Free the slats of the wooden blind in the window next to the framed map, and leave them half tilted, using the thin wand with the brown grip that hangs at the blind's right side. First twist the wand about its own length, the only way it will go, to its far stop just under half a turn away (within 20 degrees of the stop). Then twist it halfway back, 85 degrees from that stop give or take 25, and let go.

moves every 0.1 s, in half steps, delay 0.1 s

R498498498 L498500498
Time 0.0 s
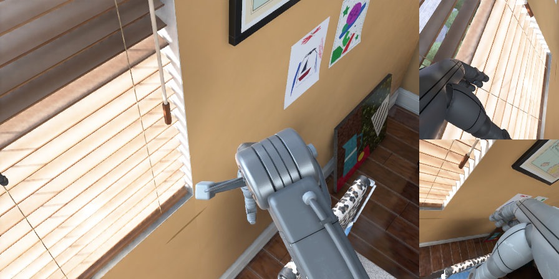C549 R508635341500600500497500600080t513490603i518589604m503590605r489590602l476588586e537626257 L416627328500600500504500400081t513510603i518411604m503410605r489410602l476412586e379616248

R500500498503500505500t500506501i500494501m500494500r500494500l500496502
R502504500506500509500t500511501i500489501m500488500r500488500l500491504
R503510505512498521500t500511501i500488501m500488500r500488500
R507516507518498532500t500512500i500489500m500488500r500489500l500495502 L499498496
R510524510522496543500t500504500i500499500m500499500r500495500l501495502
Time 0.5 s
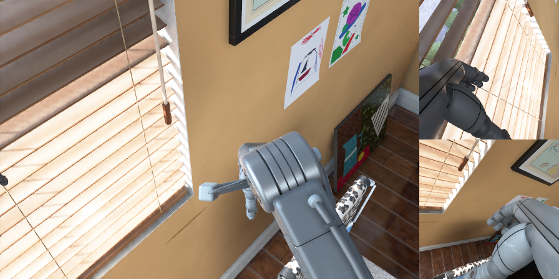C549 R508636342494600504496496600064t513501605i518577606m503578605r490578602l476580590e542629256 L416627329500600500504500400081t513510603i518411604m503410605r489410602l476412586e379616248

R515534509528496553500t501516500i500493500m500496500r500495500l501494502
R519544506530496563500t500503500i500497500m500496500r500497500l500494502
R522556500535496570500t500502500r500497500
R526566491535496578500t500504500i500498500m500498500r500498500l500498500
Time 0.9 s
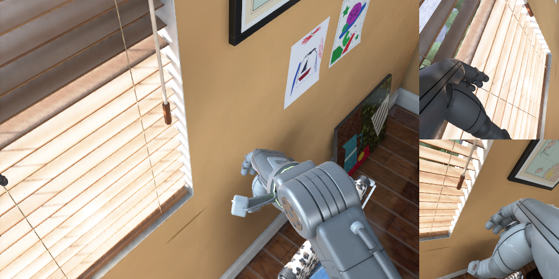C549 R509641344465592518498480598048t513511605i518571606m503572605r490572602l477573592e557641252 L416627328500600500504500400081t513510603i518411604m503410605r489410602l476412586e379616248

R526576483539494583500t501516497i500493499m500497499
R527586477540494587500t500503500i500499500m500498500
R524592472541492592500t499494500m500499500
R519596475540494596500t499489501
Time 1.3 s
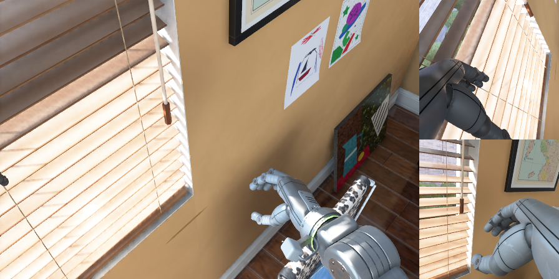C549 R513652343429562533509461592038t513518604i518568605m503569605r490571602l477572592e574671245 L416627328500600500504500400081t513510603i518411604m503410605r489410602l476412586e379616248

R514596478539494602500
R507592493536500605500
R495584513533506611500
R471568545525514609500
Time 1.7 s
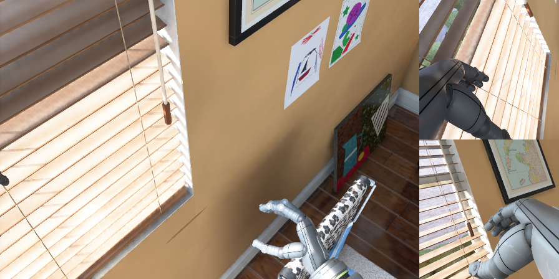C549 R516666341408506539532453582048t512509605i518569606m503570605r490570602l477572592e574707241 L416627328500600500504500400081t513510603i518411604m503410605r489410602l476412586e379616248

R444548575516518603500e415656610
R421526600507526589500e406600644
R407512618494534572500e390568666 L496500499
R396504624483542554500
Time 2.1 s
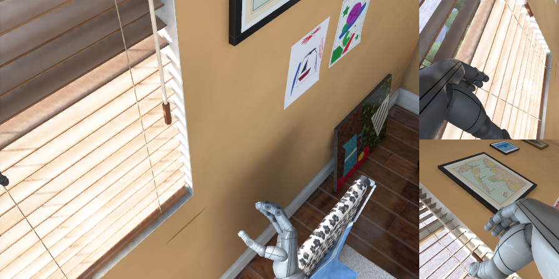C549 R509671353425453547563472573048t512509605i518570606m503570605r490570602l477572592e559729261 L416627329500600500504500400081t513510603i518411604m503410605r489410602l476412586e379616248

R390500625475546536500
R389502617469548520500
R391504605467548510500
R400510592467546502500
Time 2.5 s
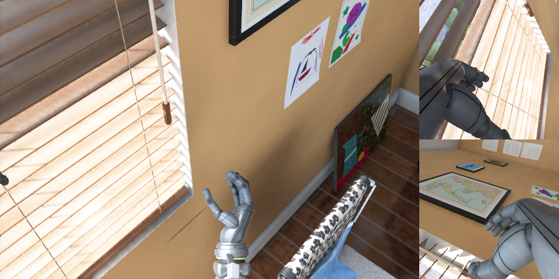C549 R493672373450446568582496557048t512509605i518570606m503570605r490570602l477572592e536732286 L416627329500600500504500400081t513510603i518411604m503410605r489410602l476412586e379616248

R408512582468544496500
R419514570473540493500
R431514560478538489500
R446514546482530490500
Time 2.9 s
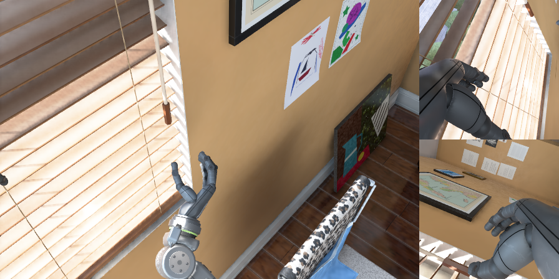C549 R478674387468459585593502536048t512509605i518570606m503570605r490570602l477572592e514728298 L416627329500600500504500400081t513510603i518411604m503410605r489410602l476412586e379616248

R460512535485524491500
R477510522489516494500
R490504510
hold
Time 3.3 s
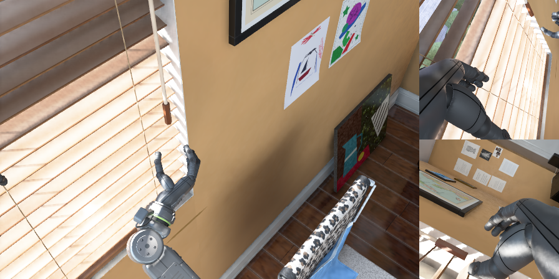C549 R471676393477467592597500524048t512509605i518570606m503570605r490570602l477572592e505725301 L416627329500600500504500400081t513510603i518411604m503410605r489410602l476412586e379616248

hold
hold
hold
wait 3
R503498496
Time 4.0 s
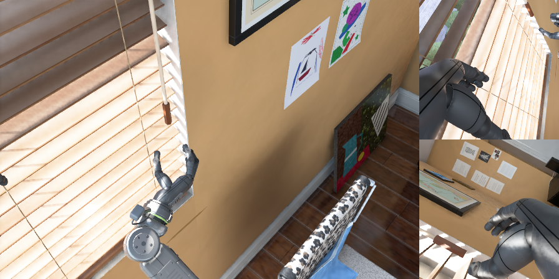C549 R472676394478468592597500523048t512509605i518570606m503570605r490570602l477572592e505725302 L416627329500600500504500400081t513510603i518411604m503410605r489410602l476412586e379616248

hold
hold
R501498496
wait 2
R496490507500504500500
R492480521500510500500t500503500i500498500m500497500r500497500l500497500
R488470538502516500500t500504500i500499500m500499500
R486466550502522500500t501509500i500496500m500498500r500495500l500495500e435430528
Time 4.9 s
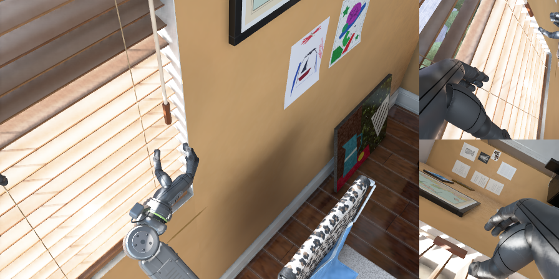C549 R471675396481468593598500520046t513510605i518569606m503568605r490569602l477570592e501721303 L416627328500600500504500400081t513510603i518411604m503410605r489410602l476412586e379616248

R485466554500524500500t500504500i500496500m500496500e429416529
R487468555500524500500t500503500i500497500m500498500r500495500l500495500e428404524
R493472547500520500500i500498500m500498500r500498500l500498500e433404521
R496476540500518500500t500504500i500495500m500495500r500495500l500496500e436406512
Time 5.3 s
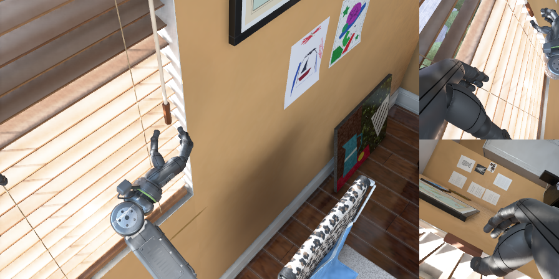C549 R469670405493467594600500508037t513515605i518565606m503565605r490564602l477565592e490707308 L416627329500600500504500400081t513510603i518411604m503410605r489410602l476412586e379616248

R500482531498514502500r500497500e444420503
R504486519498510502500t500500499i500498500m500498500e455438501
R504490509t500505499i500496499m500499500
Rt500501500i500499500m500499500
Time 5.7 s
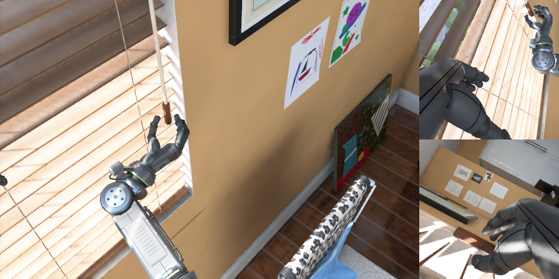C549 R469667410500467594600500500030t513518604i518561606m503561605r490561602l477562592e483697308 L416627329500600500504500400081t513510603i518411604m503410605r489410602l476412586e379616248

hold
Rt500500501i500498500m500498500r500497500l500497500
Rt500504500i500494500m500495500r500495500l500495500
Rt500505500r500495500l500495500
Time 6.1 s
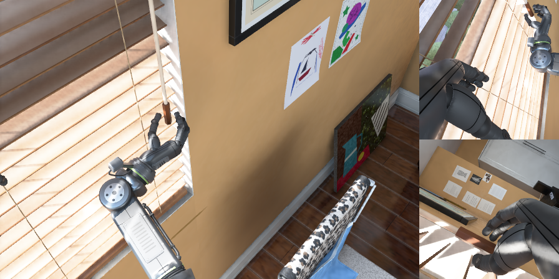C549 R469667411501468595600500500026t513520605i518558605m503560605r490559602l477560592e482696308 L416627329500600500504500400081t513510603i518411604m503410605r489410602l476412586e379616248

Rt500505500i500495500m500495500r500495500l500495500
Rt500504500i500494500m500495500r500495500l500495500
Rt500504500i500494500m500495500r500495500l500495500
Rt500505500i500494500m500495500r500495500l500495500
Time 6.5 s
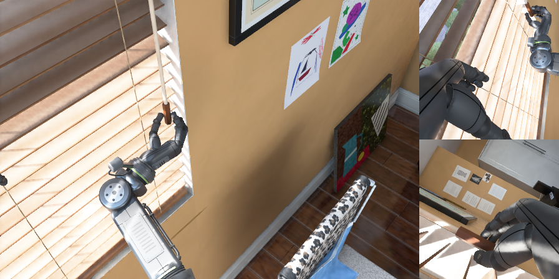C549 R469667411501468595600500500014t513526605i518552606m503553605r490553602l477554592e482696308 L416627329500600500504500400081t513510603i518411604m503410605r489410602l476412586e379616248

Rt500505500i500500499m500495500r500494500l500495500
Rt500502500i500496499m500499500r500494500l500494500
Rt500508497i500493498m500499499r500495500
Rt501513495i499490497m500498498r500498499
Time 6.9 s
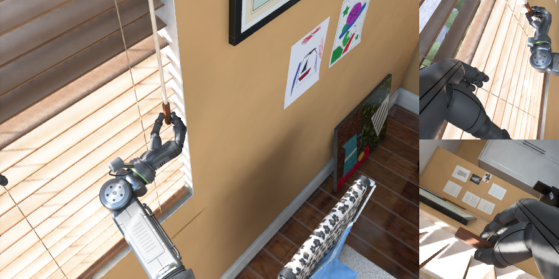C549 R469667411501468595600500500011t513527605i518550606m503551606r489547603l476547592e482696308 L416627329500600500504500400081t513510603i518411604m503410605r489410602l476412586e379616248

Rt501512496i499491497m500497498r500497499
R501498496
R503498496502492500500r500498499
R503498496500482500500r501498499e545516509
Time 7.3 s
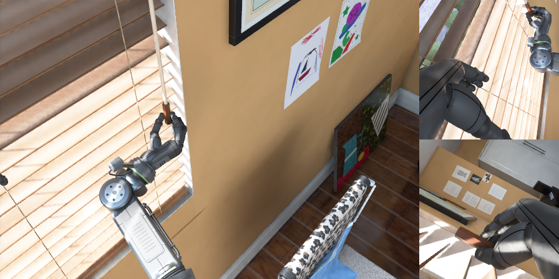C549 R469667411500468595600500500010t513528605i517550606m503550605r489546603l477546592e483696308 L416627329500600500504500400081t513510603i518411604m503410605r489410602l476412586e379616248

R507500497500470500500
R507498497500460500500
R509498496500452500500
R509498496500448500500t501513496i500491497
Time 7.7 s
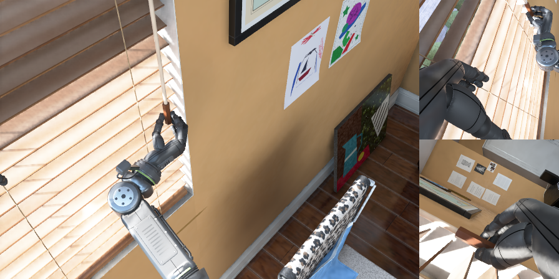C549 R469667411485468593599501516010t513528605i517550606m503550605r490546603l477546592e496702309 L416627328500600500504500400081t513510603i518411604m503410605r489410602l476412586e379616248

R509498498502446498500t501515495i500490497m500497499
R509498498502446498500
R509498498502448498500
R509498498500448500500i499489496
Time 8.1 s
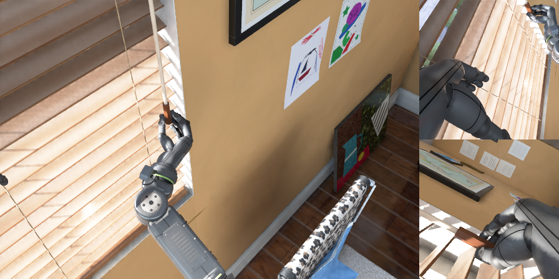C549 R469667411459467585590500543009t513528605i518550606m503550605r490546603l477546592e509707308 L416627329500600500504500400081t513510603i518411604m503410605r489410602l476412586e379616248

R508498500500448500500
R508498500500446500500e563486490
R508498500500446500500
R508496500500448500500
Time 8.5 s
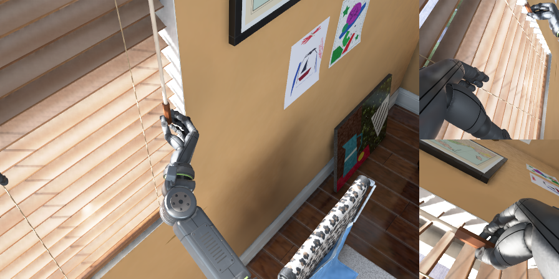C549 R470667411436467570574500567009t513528604i518550606m503550605r490546603l477546592e519706306 L416627329500600500504500400081t513510603i518411604m503410605r489410602l476412586e379616248

R508496500500448500500e540466496
R508496502500448500500e527464497
R510496502500448500500
R510496502500448498500e484482509
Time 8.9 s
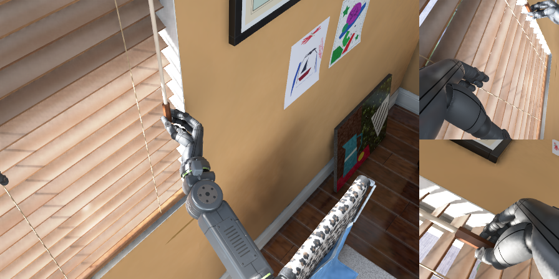C549 R470667412419467549552500586009t513528604i518549606m503550605r490546603l477546592e524702306 L416627329500600500504500400081t513510603i518411604m503410605r489410602l476412586e379616247

R507496504500448498500
R507498504500450498500
R508498502498458500500
R506498499500468500500
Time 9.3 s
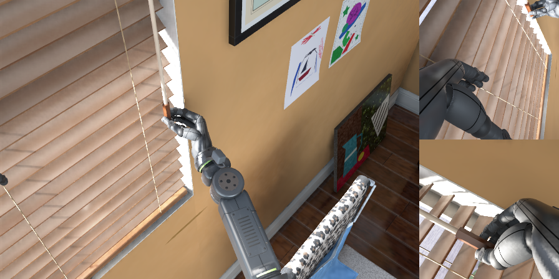C549 R470667412408467524525499597009t512527605i518549606m503550605r490546603l477546592e517699308 L416627329500600500504500400081t513510603i518411604m503410605r489410602l476412586e379616247

R505498497500480500500
R505498495500488500500t501512496i499493497m500498499e460476508
Rt500504499i500498499m500499500r500499500
R505498495t500499500i500501500m500501500r500501500
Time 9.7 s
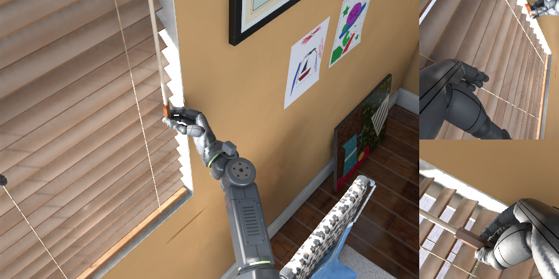C549 R470667412406468512513499599010t513527605i518549606m503550605r490546603l477546592e511694309 L416627329500600500504500400081t513510603i518411604m503410605r489410602l476412586e379616248

Rt500499500m500501500r500501500l500502500
Rt500498500i500502500m500502500r500502500l500503500
Rt500498500i500502500m500503500r500503500l500504500
Rt500495500i500507500m500506500r500504500l500506500
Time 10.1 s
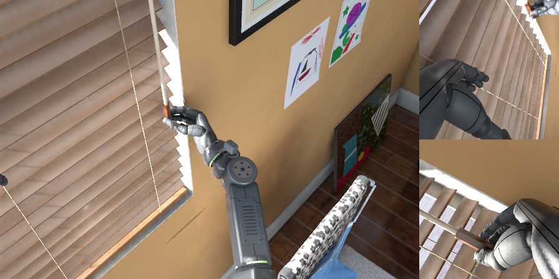C549 R470667412406467512513499599014t512524605i518551606m503552605r489549603l477548592e510694310 L416627328500600500504500400081t513510603i518411604m503410605r489410602l476412586e379616248

Rt500493500i500509500m500507500r500515500l500510500
Rt500495500r500511499
Rt500498500r500507499l500508500
Ri499501500r500500499l500505500
